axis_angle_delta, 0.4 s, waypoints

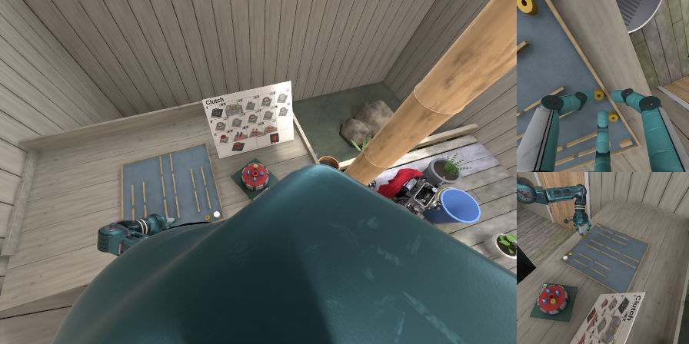R 456 67 58, -1 -1 -100, 8 100 -1, 31, tips 0 -24 152, 20 12 153, -21 12 152. Base. Head -53 63. Camera 68 -49 885, 28 -36 -89, -79 -61 0

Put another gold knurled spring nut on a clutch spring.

position: 0.1 0.0 -3.6; rotation: 0.19 -0.61 0.77 0.9; gripper: 3.1; thumb: 0.0 0.0 0.0; index: 0.0 0.0 0.0; middle: 0.0 0.0 0.0
base: 0.0 0.0 0.0
head: 0.1 0.0
